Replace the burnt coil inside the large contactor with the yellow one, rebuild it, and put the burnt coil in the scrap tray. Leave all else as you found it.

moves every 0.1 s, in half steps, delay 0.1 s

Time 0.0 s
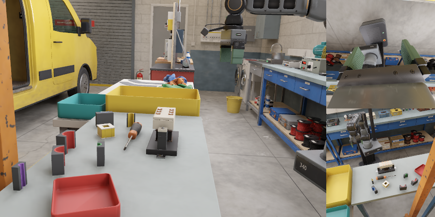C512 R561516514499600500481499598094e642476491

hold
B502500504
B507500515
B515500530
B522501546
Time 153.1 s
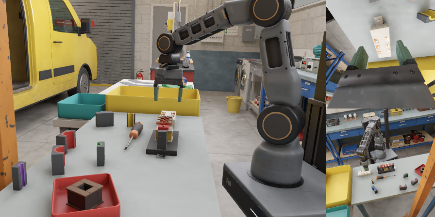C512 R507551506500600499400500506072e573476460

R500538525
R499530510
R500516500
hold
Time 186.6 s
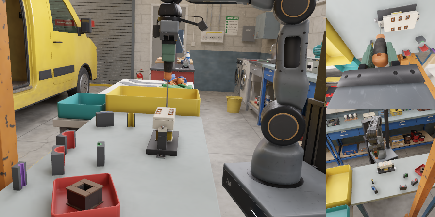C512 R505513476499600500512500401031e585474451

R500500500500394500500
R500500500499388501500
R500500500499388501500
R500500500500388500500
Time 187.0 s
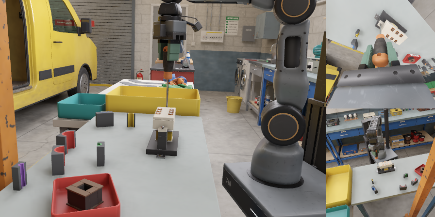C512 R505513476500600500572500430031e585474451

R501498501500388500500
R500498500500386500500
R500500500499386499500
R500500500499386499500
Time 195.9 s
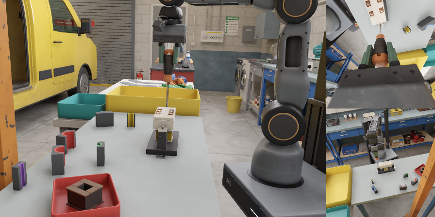C512 R505515476499600500403499523031e586474450

R499508501501612499500
R499508501501614499500
R500508500501614499500
R500508500501614499500
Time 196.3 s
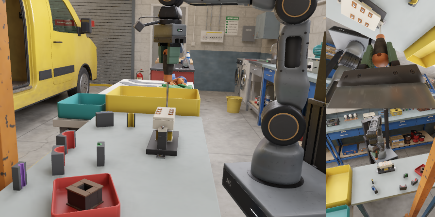C512 R505515476500600500449500586031e586474450

R500508500501614499500
R499508501501616499500
R499508501501614499500
R499508501501614499500
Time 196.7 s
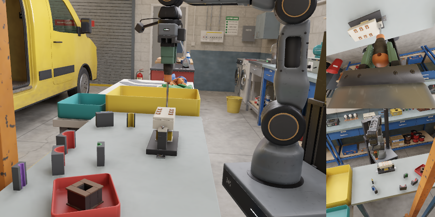C512 R505515476500600500539500592031e585474451

R500508500501614499500
R500508500501614499500
R500508500500614500500
R499508501500614500500
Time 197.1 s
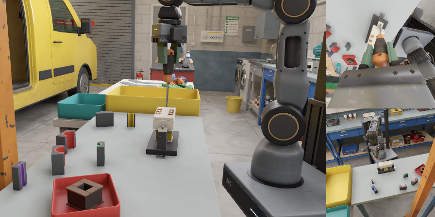C512 R505516476500600500594500534031e585474450

R499508501501614499500
R499508501501614499500
R500508500501614499500
R500508500501614499500
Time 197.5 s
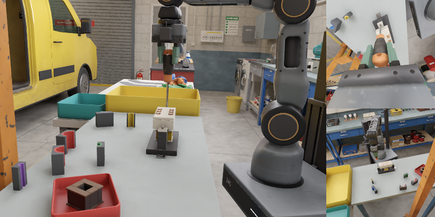C512 R505516476500600499593500464031e585474451

R500508500501614499500
R499508501500612500500
R499508501500606500500
R499508501501594499500
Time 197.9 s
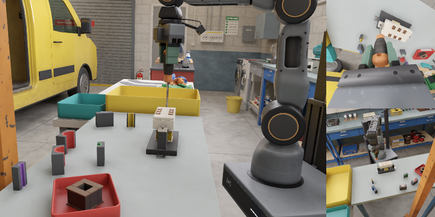C512 R505516476499600500537500407031e586474450

R500508500501558499500
hold
hold
hold
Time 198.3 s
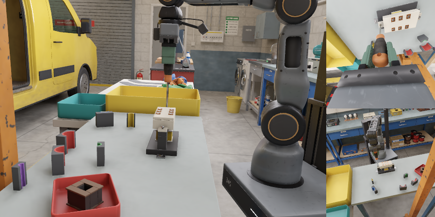C512 R505516476499600500493500400031e586474450

R499496501
R499486501499494499500
R500484500500462500500
R500492500500428500500
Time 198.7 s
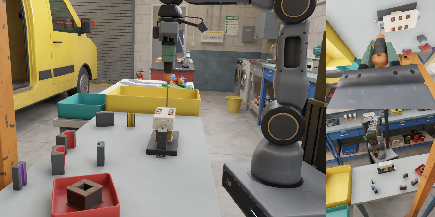C512 R505514476500600499498499400031e585474451

R500498500500404500500
R500500500499392501500
R500500500499388501500
R500500500499388501500
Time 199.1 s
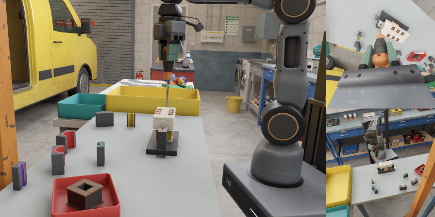C512 R505513476500600499564500423031e585474451

R500500500500388500500
R501500501500388500500
R500498500500388500500
R500500500499388499500
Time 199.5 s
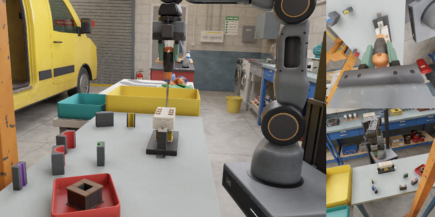C512 R505514476500600500600500495031e585474451

R500500500499386499500
R500500500499388501500
R500500500499388501500
R500500500500386500500
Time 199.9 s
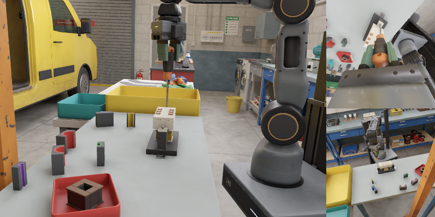C512 R505513476500600500572500570031e585474451

R500500500500386500500
R500498500500388500500
R500498500499388501500
R500500500499388501500
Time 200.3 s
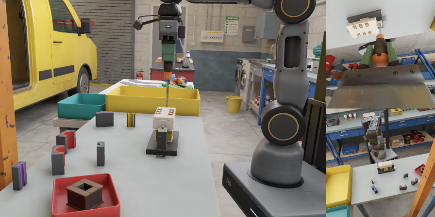C512 R505513476501600501497499600031e585474451

R500500500500388500500
R500500500500388500500
R500500500500386500500
R500500500499388501500
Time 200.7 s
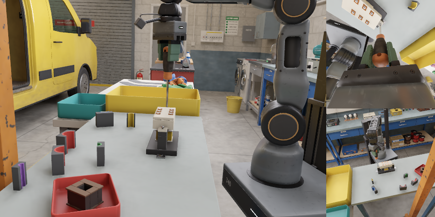C512 R505514476500600501424500565031e585474451

R500498500499396501500
R500498500500410500500
R500500500500444500500
R500500500
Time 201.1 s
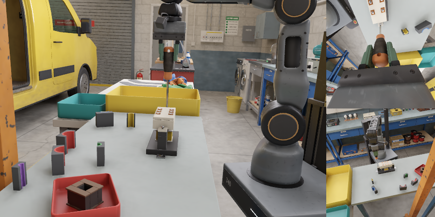C512 R505513476500600501400500501031e586474450

R500500500500496500500
hold
hold
R499510501
R499520501500506500500
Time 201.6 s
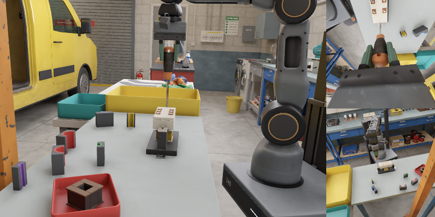C512 R505514476500600501400500496031e586474450

R500516500500538500500
R500508500500574500500
R500506500500598500500
R500506500500608500500
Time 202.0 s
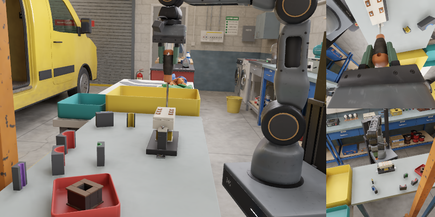C512 R505516476499600501403499523031e586474450

R500506500500612500500
R499506499501614499500
R497506500501614499500
R499506501500616500500
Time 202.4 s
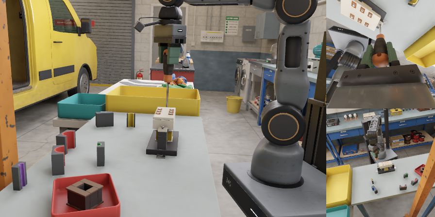C512 R505516476500600501458499591031e585474450

R499506501500614500500
R500506500500614500500
R500506500501614499500
R500506500500614500500
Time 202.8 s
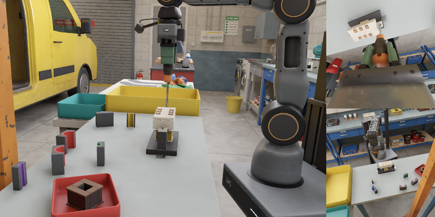C512 R505516476501600500539500592031e585474451

R499506501501614499500
R499506501501616499500
R500506500501614499500
R500506500503614500500
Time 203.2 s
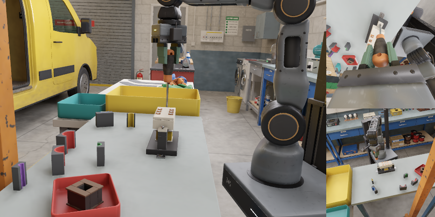C512 R505516476501600499590499543031e585474451

R500506500501614499500
R499506501501614499500
R499506501501616499500
R500506500501614499500
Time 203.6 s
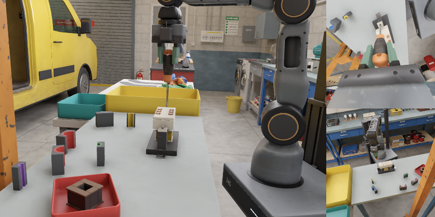C512 R505516476500600499593499463031e585474451

R500506500501614499500
R500506500501612499500
R500506500501606499500
R501506501501592499500
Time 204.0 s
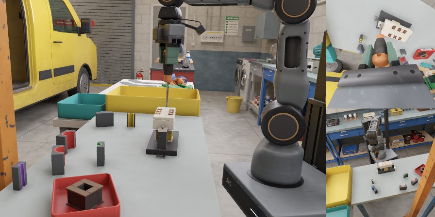C512 R505516476499600499536500407031e585474450

R501506501500558500500
hold
hold
hold
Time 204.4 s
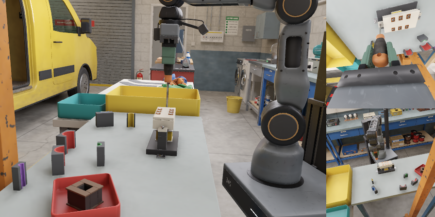C512 R505516476499600499493499400031e586474450

R499494501
R499486501500494497500
R500484500501464499500
R501492499500428500500
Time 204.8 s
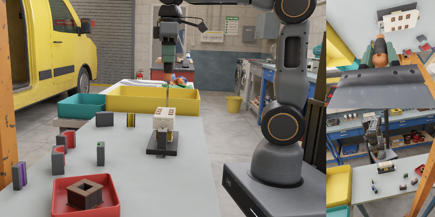C512 R505514476500600500504500400031e585474451

R500498500499402501500
R499500501499392501500
R500500500500390500500
R500500500500388500500
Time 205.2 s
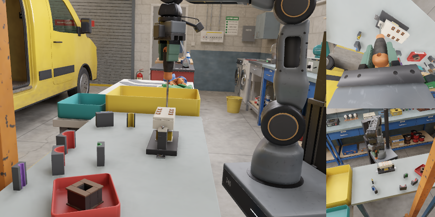C512 R505514476500600499564500423031e585474451

R500500500500388500500
R500500500497388500500
R500500500497386500500
R500500500500388500500
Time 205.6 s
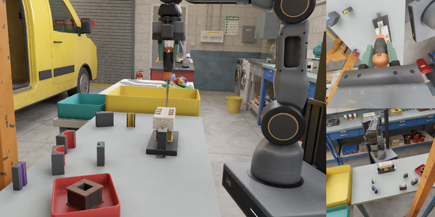C512 R505514476501600499600500505031e585474451

R500500500500388500500
R500500500500386500500
R500500500499388501500
R500498500499388501500
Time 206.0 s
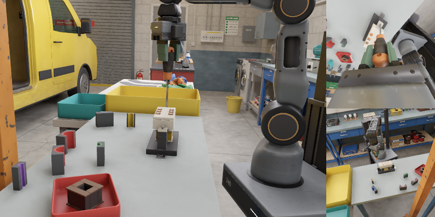C512 R505514476501600500571499570031e585474451

R500498500500386500500
R500500500500386500500
R500500500500388500500
R500500500499388501500
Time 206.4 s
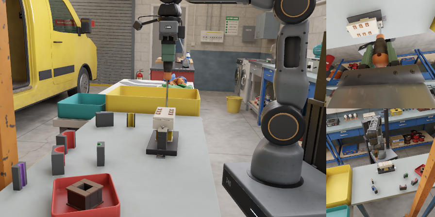C512 R505514476500600501497499600031e585474451

R500500500499388501500
R500500500500388500500
R500498500500386500500
R500498500500388500500
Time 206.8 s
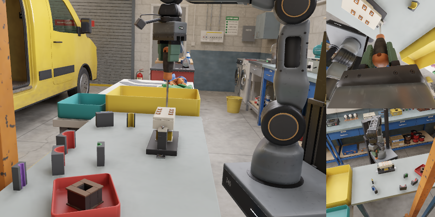C512 R505514476500600501424499565031e585474450

R500500500499396501500
R500500500499410501500
R500500500500444500500
hold
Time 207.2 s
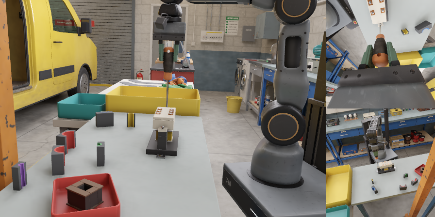C512 R505514476499600500400499501031e586474450

hold
R500498500500500500500
hold
R500502500
R500512500
R500518500500504500500
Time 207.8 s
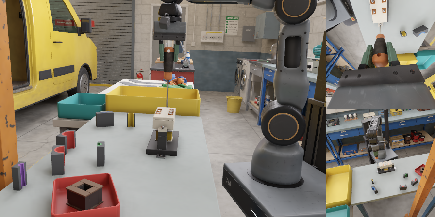C512 R505514476500600501400500497031e586474450

R500514500500524500500
R500506500500550500500
R500506500500578500500
R499506501501600499500
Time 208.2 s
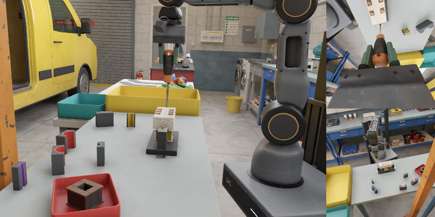C512 R505516476499600501401499515031e586474450

R499506501501612499500
R499506501501614499500
R500506500501614499500
R500506500501614499500
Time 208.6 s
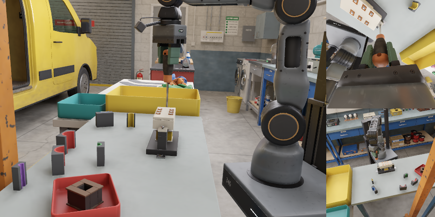C512 R505516476500600501439499579031e585474450

R500506500501614499500
R500506500501614499500
R500506500501614499500
R500506500500610500500
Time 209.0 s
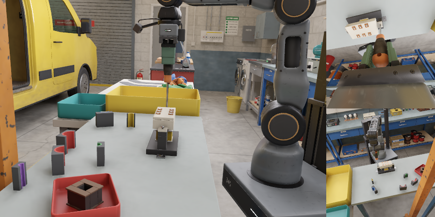C512 R505516476501600501517499599031e585474451

R500506500500592500500
R499506501500570500500
R499506501500540500500
hold
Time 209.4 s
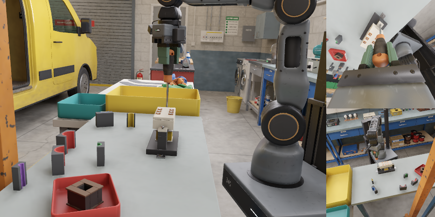C512 R505516476501600500574499567031e585474451

hold
hold
R500506500501532499500
R500506500501564499500
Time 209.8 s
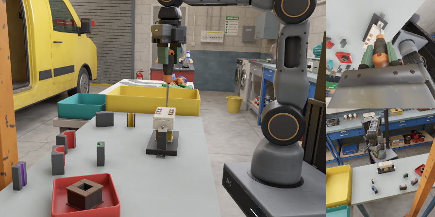C512 R505516476501600500580500561031e585474451

R499506501501590499500
R499506501500602500500
R499506501500598500500
R500506500500582500500
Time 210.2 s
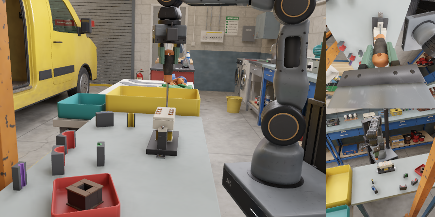C512 R505516476501600499600499510031e585474451

R500506500500550500500
R500506500500522500500
hold
hold
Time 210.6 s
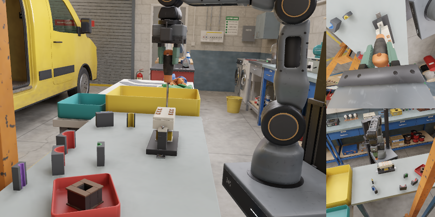C512 R505516476500600499596500473031e585474450

R499494501
R499478501499500499500
R500450500500492500500
R501428496501482501500
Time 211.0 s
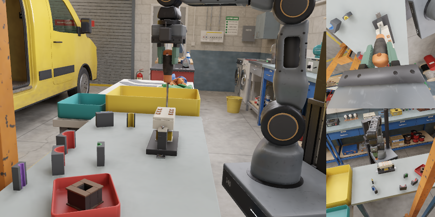C512 R505515476501600499596499473031e585474451

R500446483500476500500
R497466466499472499500
R497482443500468500500
R495494425500466500500
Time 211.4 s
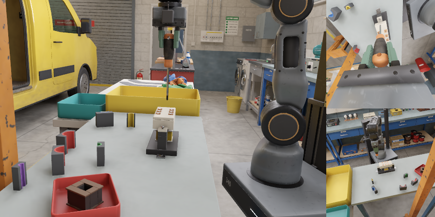C512 R505503472501600499599499489031e584474451

R495500417500464500500
R495500414499462499500
R495500414499462499500
R495502417499462501500
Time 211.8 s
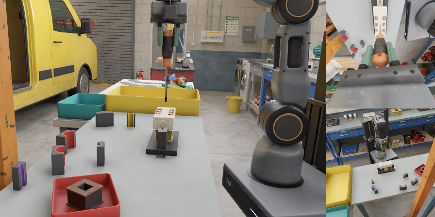C512 R504502456501600500599499515031e585474450

R494504424499464501500
R495510434499466499500
R497528458499472499500
R500546480499474501500
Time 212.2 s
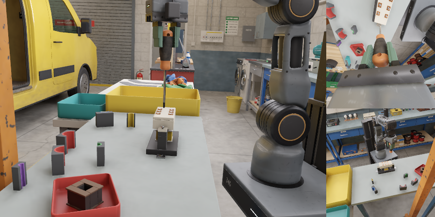C512 R503503439501600500591499541031e584474449

R500544494499480501500
R499532499500484500500
R500518500500472500500
R500506500500452500500
